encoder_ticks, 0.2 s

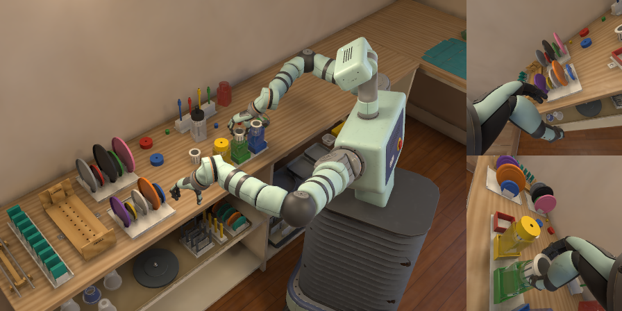R joints 96 38 -74 107 77 -91 101, 523 31 134, 8 -1 -100, 94 35 7, 31, tips 13 16 104, 20 59 105, 5 59 105. L joints 66 114 -57 111 105 -57 48, 485 465 201, 0 0 -100, -99 -14 0, 60, tips 13 -3 104, 20 -75 105, 6 -76 105. Torso joints 187. Base. Camera -126 1331 1361, 34 -65 -68, -89 -46 0
3139,2479,1205,3268,2927,1012,3197,31,13,16,104,20,59,105,5,59,105,2796,3350,1400,3314,3244,1399,2599,60,13,-3,104,20,-75,105,6,-76,105,187,0,0,2048

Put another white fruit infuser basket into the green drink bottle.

3127,2476,1199,3269,2909,1017,3200,16,13,26,103,19,53,104,5,53,103,2796,3350,1399,3314,3244,1399,2599,60,13,-2,105,20,-75,105,6,-76,105,187,0,0,2048
